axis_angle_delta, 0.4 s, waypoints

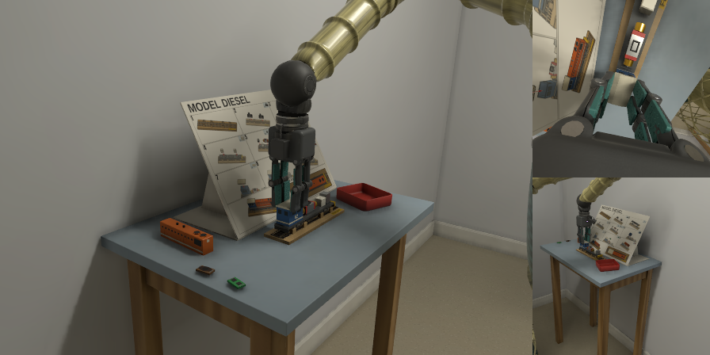R 590 -191 80, 0 0 -100, -98 21 0, 33. Camera 268 616 395, 40 -86 -30, -90 -43 1

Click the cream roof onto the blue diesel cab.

position: 0.0 0.0 -1.4; rotation: 0.13 0.99 -0.02 0.3; gripper: 2.4
